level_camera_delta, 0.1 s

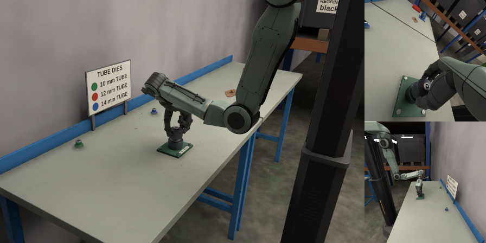R 9 594 1235, 0 100 -1, 78 0 63, 52, tips 19 18 149, 31 90 150, 8 89 150, -13 51 68. Camera 684, 2 41 91, 100 -6 0

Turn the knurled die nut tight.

R500500500500493500501t500500500i500500500m500500500r500499500
